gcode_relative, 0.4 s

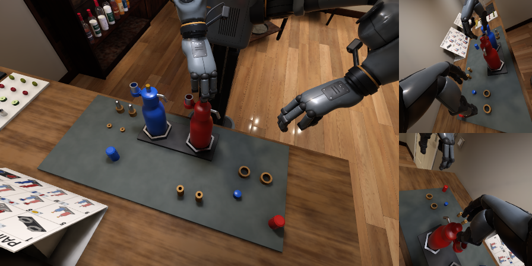R 509 58 307, 0 1 -100, 87 49 1, 38, tips 16 19 124, 26 73 124, 6 73 125, -13 40 67. L 539 317 308, 0 0 -100, -51 86 0, 69, tips 17 -4 124, 27 -89 125, 6 -89 125, -13 -41 66. Base. Camera 910 147 704, -54 -13 -83, -28 96 4

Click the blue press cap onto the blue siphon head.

T1 G91 G1 X0.7 Y-0.2 Z2.8 A0.0 B0.0 C0.0 S37.0
